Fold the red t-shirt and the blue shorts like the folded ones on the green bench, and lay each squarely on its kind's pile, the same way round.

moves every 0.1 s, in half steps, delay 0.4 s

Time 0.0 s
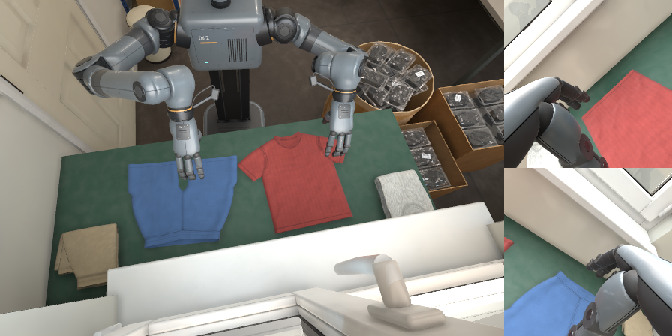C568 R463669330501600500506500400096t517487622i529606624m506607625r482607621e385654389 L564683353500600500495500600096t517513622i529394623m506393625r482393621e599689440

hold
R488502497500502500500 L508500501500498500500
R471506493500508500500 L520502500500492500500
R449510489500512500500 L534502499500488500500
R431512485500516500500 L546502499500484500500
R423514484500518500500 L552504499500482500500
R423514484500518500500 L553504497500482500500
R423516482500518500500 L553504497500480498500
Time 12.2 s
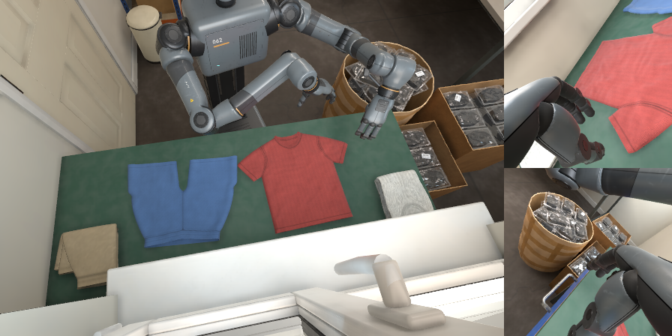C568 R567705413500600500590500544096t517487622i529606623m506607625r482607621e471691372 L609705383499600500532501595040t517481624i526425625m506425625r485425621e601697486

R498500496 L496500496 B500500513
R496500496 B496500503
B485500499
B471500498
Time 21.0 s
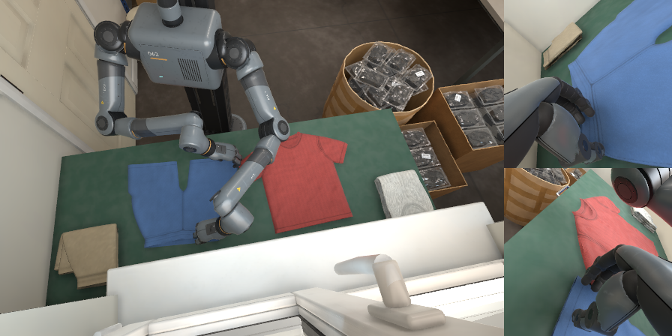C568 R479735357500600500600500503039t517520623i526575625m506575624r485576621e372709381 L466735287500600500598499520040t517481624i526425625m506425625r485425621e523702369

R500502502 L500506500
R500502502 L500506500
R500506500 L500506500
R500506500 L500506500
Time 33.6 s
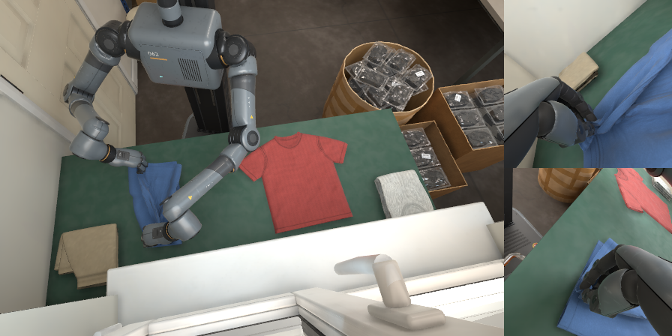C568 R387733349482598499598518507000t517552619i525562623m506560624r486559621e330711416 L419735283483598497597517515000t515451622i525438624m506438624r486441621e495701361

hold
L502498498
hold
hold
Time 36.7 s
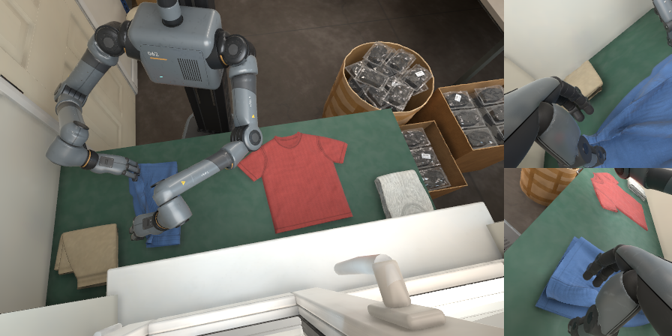C568 R385722337492600500600508498059t517509623i527585624m506585624r484585621e330705407 L419721290488599498597512520050t517486623i527420625m506420625r484420621e500701361

R506488456498506496500 L560486546502492496500
R504492456498506496500 L559490548502492498500
R504494464 L550494541500494498500
R503496474498502498500 L537498530500496498500
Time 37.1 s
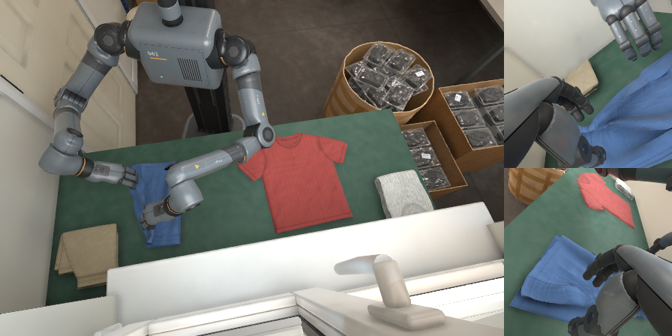C568 R387718327497600501600503495059t517509623i527585624m506585624r484585621e333703400 L429717299490599497596510526050t517486623i527420625m506420625r484420621e513704366

R499498486 L519500514
hold
L500500500
hold
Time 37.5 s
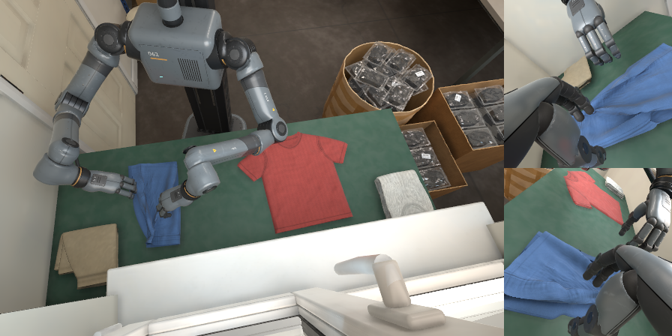C568 R388716320499600500600501492059t517509623i527585624m506585624r484585621e336701395 L441715308491600497595509531050t517486623i527420625m506420625r484420621e523707373

R502500500 L500500502t500497500i500503500m500503500r500503500
R511506495500496500500 L489508507502504498500t500496500i500502500m500502500
R519514488500492500500 L477516512503508494500t501488499i500506499m500504499r500502500
R524522482500488500500 L468526517503512492500t500498500i500502500m500501500
R526528481500486498500 L466534521503516492500t500502500
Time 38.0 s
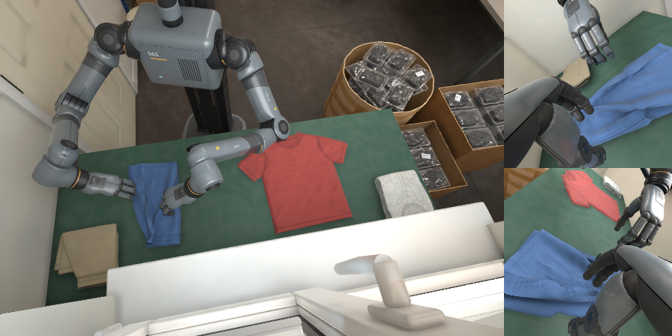C568 R388717319499600500600501492059t517509623i527585624m506585624r484585621e336701395 L441715309492600497595509531049t517486623i527420625m506420625r484420621e524707374

R526534484500486498500 L468538521501516492500
R521538486500486500500 L474542518501514492500i500499500
R515542489500488500500 L482546514501512494500
R511542491500492500500 L487548511500510498500
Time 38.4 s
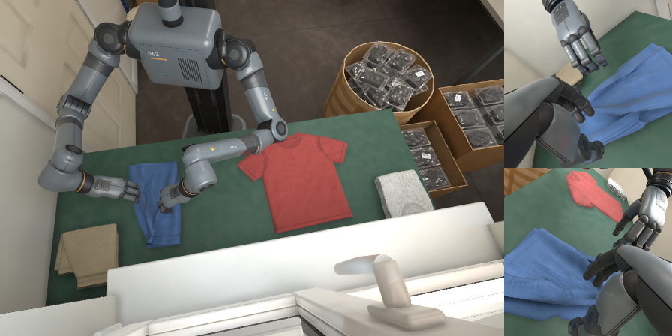C568 R392720316500600500600500499059t517509623i527585624m506585624r484585621e341701391 L436720312496600500597504524039t517479623i526424625m506423625r485423621e520708372

R505536494498494500500 L493542509500508500500
R502528498498496500500 L497530506
R502514500500498500500 L498514504500502502500
R500504500
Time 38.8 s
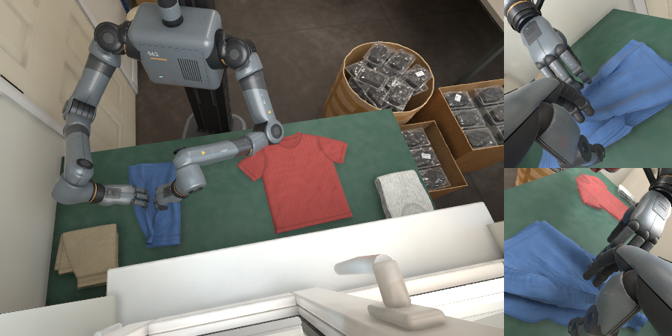C568 R397729313500600501600500508059t517509623i527585624m506585624r484585621e346702388 L431729315501600500599499514044t517483623i526423625m506423625r485423621e518710372

hold
hold
R500500500 L500500500
R500508500500500498500 L502508500500500502500
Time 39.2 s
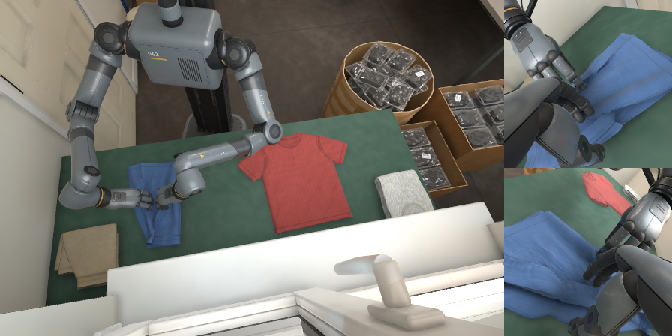C568 R397734312500600500599500511059t517509623i527585624m506585624r484585621e346703388 L430735316500600500599500511044t517483623i526423625m506423625r485423621e518711373

R500516500500500496500 L502516500500500504500
R500518502501500494500 L502518500500500504500
R500514502 L500514500500500504500
R500512500 L500512500
R500508500 L500510500
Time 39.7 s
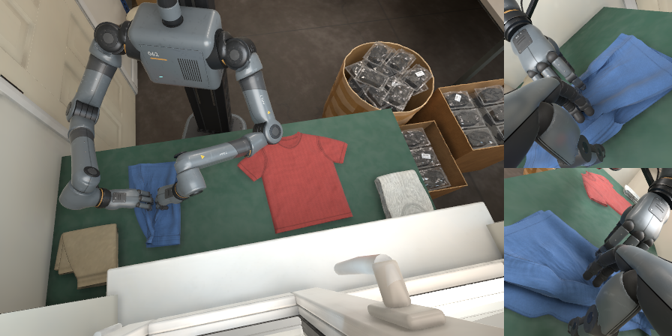C568 R397735312501600500599499511059t517509623i527585624m506585624r484585621e347704388 L430736316499600500599501511044t517483623i526423625m506423625r485423621e518712374

R500508500 L500510500
R500508500 L500510500
R500508500 L500510500
hold
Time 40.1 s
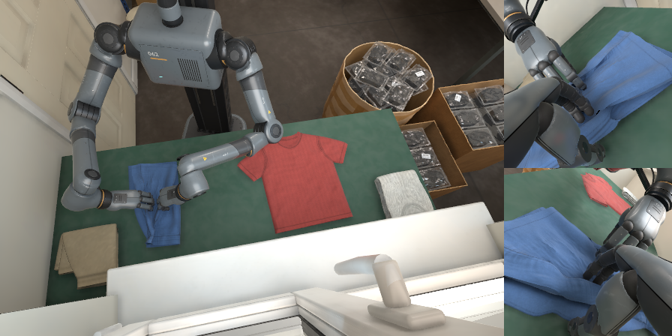C568 R397738313503600501599496511059t517509623i527585624m506585624r484585621e347705389 L430739316497600500599503511044t517483623i526423625m506423625r485423621e518713376

Ri500501501m500501501 L500510500m500499500
R500510500
hold
hold
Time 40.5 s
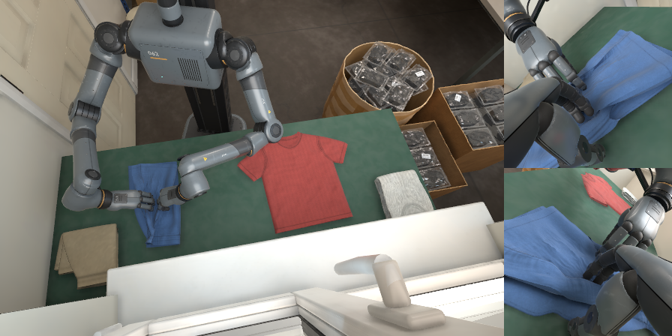C568 R397738313504600500599496511059t517509623i527584625m506585624r484585621e347705389 L430739316496600500599504511043t517483623i526424624m506424624r485423621e518714376

hold
Rt500507500i500496499m500495500r501494500 Lt500495500i500505500m500505500r501506500
Rt500512500i499490499m500489500r501489500 Lt500489500i499511500m500511500r501511500
R500508500t500513500i499489500m500488500r501488500 Lt500489500i499511500m500511500r501512500
Rt500511500i499488500m500499500r501488500 Lt500497500i500503500m500501500r500504500
R496510498t500509500i499488500m500503500r500495500 Lt501486497i499511498m500503499r500504500
Rt501510498i499493499m500494499 Lt500498500i500502499m500503500r500502500
Rt502522493i499485496m500488498r500499500 Lt500499501
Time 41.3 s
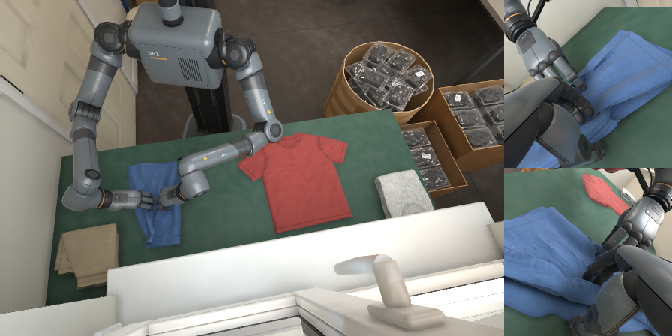C568 R398738313505600500599495511047t517516623i527580624m506580625r485577621e347705389 L430739316495600500599505511032t517477623i526427625m506430625r485430621e518714376

Rt503532487i498477493m500483497r500497500 Lt501492498i499510498m500503499r500502500
Rm500487497r500496500 Lt502476491i498518495m500507497r500502500
R494510499t502516493i499482495m500490498r500496500 L504512498t504469486i498524493m500510496r500502500
Rt501505499m500493499r500495500 L504512498t503478490i498522494m500507498r500502500
